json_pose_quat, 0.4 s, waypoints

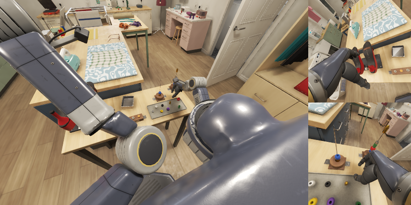R 427 -498 56, 22 27 -94, 79 -62 0, 18, tips 15 24 124, 15 70 126, 7 43 71, -10 41 63, -22 39 56. L 494 -13 344, 0 0 -100, -100 0 0, 96, tips 15 12 123, 21 -106 124, 4 -106 125, -13 -107 122, -28 -104 102. Camera 92 -52 598, 50 -41 -76, -63 -77 0
{"right": {"position": [0.427, -0.498, 0.056], "rotation": [0.075, -0.885, -0.431, -0.158], "gripper": 0.018, "thumb": [0.015, 0.024, 0.124], "index": [0.015, 0.070, 0.126], "middle": [0.007, 0.043, 0.071], "ring": [-0.010, 0.041, 0.063], "little": [-0.022, 0.039, 0.056]}, "left": {"position": [0.494, -0.013, 0.344], "rotation": [0.000, -0.707, 0.707, 0.001], "gripper": 0.096, "thumb": [0.015, 0.012, 0.123], "index": [0.021, -0.106, 0.124], "middle": [0.004, -0.106, 0.125], "ring": [-0.013, -0.107, 0.122], "little": [-0.028, -0.104, 0.102]}}

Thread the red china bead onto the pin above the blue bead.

{"right": {"position": [0.378, -0.532, 0.054], "rotation": [0.076, -0.887, -0.427, -0.157], "thumb": [0.015, 0.023, 0.124], "middle": [0.006, 0.044, 0.072], "ring": [-0.010, 0.040, 0.066], "little": [-0.021, 0.039, 0.058]}, "left": {"position": [0.495, -0.013, 0.344]}}
